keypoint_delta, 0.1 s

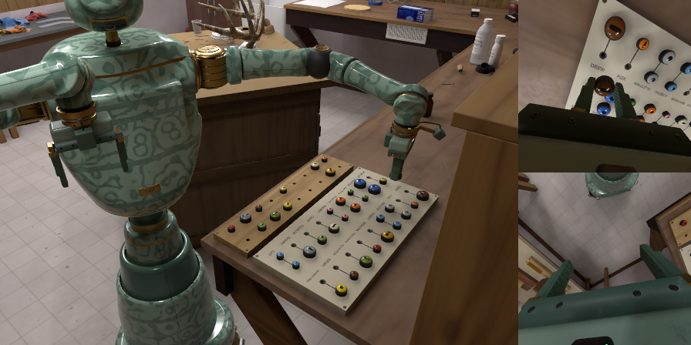R -355 463 733, 0 100 0, 89 0 45, 110. L 364 638 976, -2 100 -1, -49 -2 -87, 31. Base. Camera 699, -1 54 84, 100 3 0

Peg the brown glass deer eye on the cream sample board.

R500500500 L528513493503500511502499489 B500500500
